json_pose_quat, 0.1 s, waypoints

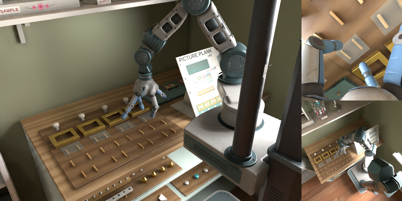R 450 132 53, 0 0 -100, 100 1 0, 58, tips 0 -39 157, 124 0 139, 0 39 157, -124 0 138. Base. Camera -375 694 645, 72 -51 -48, -59 -80 -4
{"arm": {"position": [0.450, 0.132, 0.053], "rotation": [0.002, 0.705, 0.709, -0.001], "gripper": 0.058, "thumb": [0.000, -0.039, 0.157], "index": [0.124, 0.000, 0.139], "middle": [0.000, 0.039, 0.157], "ring": [-0.124, 0.000, 0.138]}, "base": [0.000, 0.000, 0.000]}

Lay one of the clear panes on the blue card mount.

{"arm": {"position": [0.449, 0.132, 0.047], "rotation": [-0.001, 0.710, 0.705, -0.002], "thumb": [0.000, -0.038, 0.157], "index": [0.124, 0.000, 0.138], "ring": [-0.123, 0.000, 0.139]}, "base": [0.000, 0.000, 0.001]}
